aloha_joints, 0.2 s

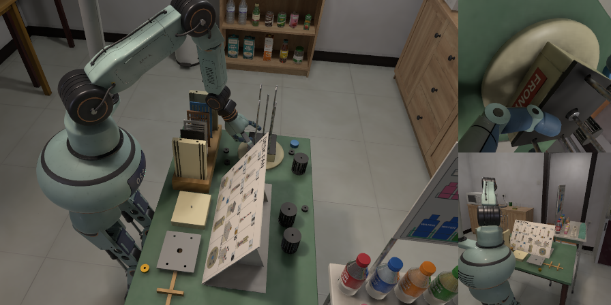R joints -41 55 112 -123 25 159, 436 294 54, 49 1 -87, 87 3 49, 110, tips 0 18 121, 75 42 145, -74 42 145. Torso joints 315. Base. Camera 475 -725 1041, -8 69 -72, 99 14 3
[-0.714, 0.956, 1.956, -2.151, 0.440, 2.783, 0.77, 0.000, 0.018, 0.121, 0.075, 0.042, 0.145, -0.074, 0.042, 0.145, 0.315, 0.000, 0.000, 0.000]

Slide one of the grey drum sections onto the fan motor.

[-0.714, 0.956, 1.956, -2.151, 0.440, 2.782, 0.77, 0.000, 0.017, 0.125, 0.074, 0.042, 0.145, -0.074, 0.042, 0.145, 0.315, 0.000, 0.000, 0.000]
